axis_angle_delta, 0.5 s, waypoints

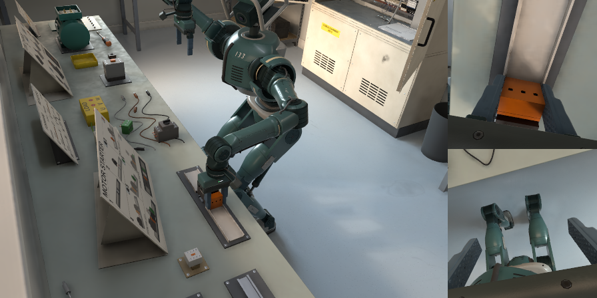R 300 -97 279, 0 -1 -100, 0 -100 1, 110. L 463 568 37, 1 2 -100, 100 3 1, 44. Base. Camera 884 1379 929, -38 -71 -60, -89 45 5

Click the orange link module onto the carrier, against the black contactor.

right position: 0.0 -0.2 0.0; rotation: 0.99 -0.15 0.02 0.2
left position: 0.0 -0.2 0.0; rotation: -0.62 0.24 -0.74 0.9; gripper: 3.5
base: 0.0 -0.1 -0.1
